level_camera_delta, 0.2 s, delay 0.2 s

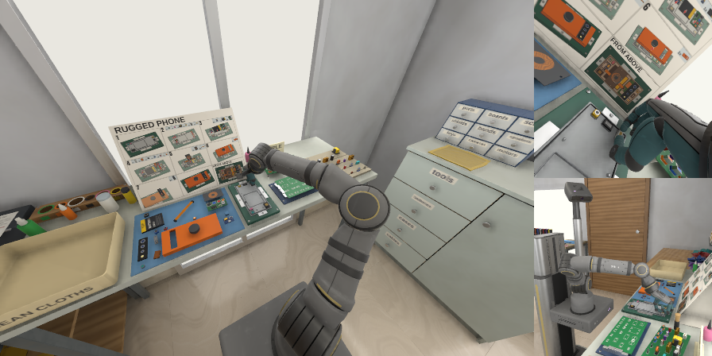R -69 483 564, 0 100 0, -40 0 92, 2, tips 14 28 91, 15 49 92, 5 36 58. Base. Camera 1351, 0 63 78, 100 0 0

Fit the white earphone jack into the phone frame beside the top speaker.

R500500500500500500499t500499500m500500500 B500500500
